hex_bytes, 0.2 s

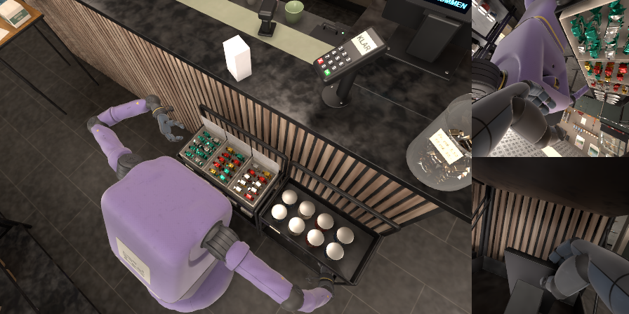R 276 1465 124, -15 81 57, 61 -37 69, 5, tips 17 29 105, 26 50 106, 7 50 106. L -351 1033 605, 89 -17 -41, 30 -47 83, 34, tips 17 -16 105, 26 -65 107, 7 -65 107. Camera 1889, -9 91 41, 100 10 0

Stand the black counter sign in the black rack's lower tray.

6DF806977766730979FFF80080080080080080080080080080080080080080080096B800800800800800800800800800
